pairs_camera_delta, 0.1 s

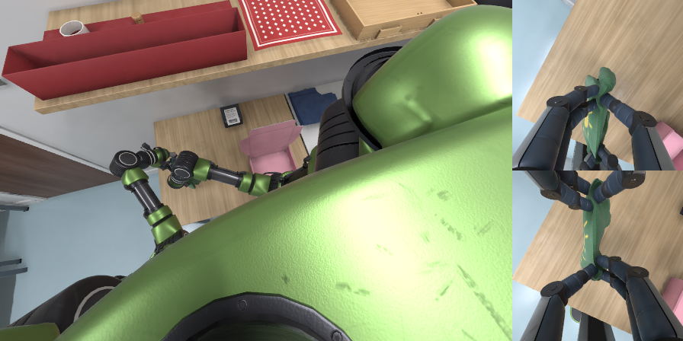R -327 29 793, -19 -2 98, 66 -74 11, 0, tips 0 -7 144, 12 6 148, -12 7 148. L -406 -37 814, -4 15 99, 72 -68 13, 0, tips 0 12 146, 12 -6 148, -12 -4 148. Base. Camera 1770, 0 -31 -95

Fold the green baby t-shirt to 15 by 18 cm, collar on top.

R: position x=-9 y=+10 z=-2 rotation rx=-0.5 ry=-1.5 rz=+6.3 thumb thumb_x=+0 thumb_y=+24 thumb_z=-14 index index_x=+0 index_y=-22 index_z=-12 middle middle_x=+0 middle_y=-22 middle_z=-12 | L: position x=-2 y=+3 z=+1 rotation rx=-0.5 ry=-1.1 rz=+6.1 thumb thumb_x=+0 thumb_y=-28 thumb_z=-16 index index_x=+0 index_y=+22 index_z=-11 middle middle_x=+0 middle_y=+22 middle_z=-13
